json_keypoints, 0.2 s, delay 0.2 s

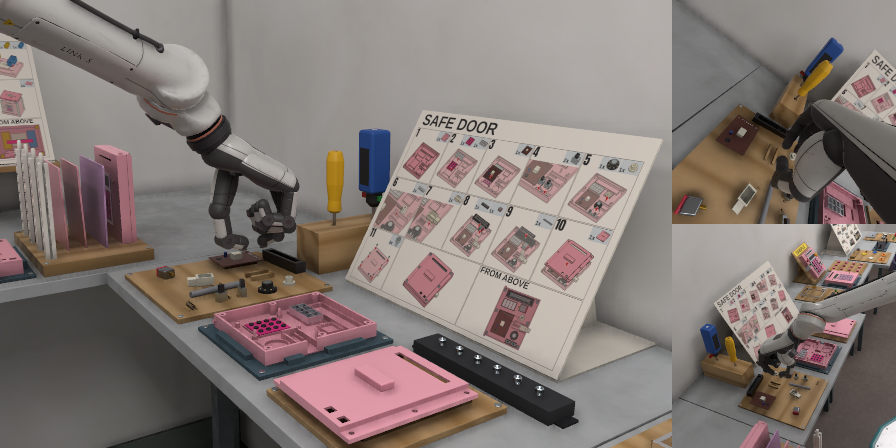R 555 -410 49, 1 2 -100, 54 -84 -2, 5, tips 24 47 155, 25 85 157, 9 61 106, -14 57 93, -31 55 84. Base. Camera -509 -517 362, 97 -2 -25, -2 -100 1
{"arm": {"points": [554.3, -412.7, 169.0, 548.4, -399.6, 49.2, 561.6, -420.4, 48.8], "thumb": [24.3, 47.5, 154.8], "index": [25.1, 85.5, 156.9], "middle": [9.3, 61.4, 105.6], "ring": [-14.1, 57.1, 93.4], "little": [-30.7, 55.0, 84.2]}, "base": [0.0, 0.0, 0.000]}

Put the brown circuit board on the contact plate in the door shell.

{"arm": {"points": [619.1, -377.0, 167.0, 612.8, -365.8, 47.0, 626.4, -386.8, 47.0], "thumb": [24.1, 47.2, 155.0], "index": [24.9, 85.6, 156.9], "middle": [9.2, 61.5, 105.8], "ring": [-14.2, 57.2, 93.6], "little": [-30.4, 55.0, 84.3]}, "base": [0.1, 0.2, 0.000]}
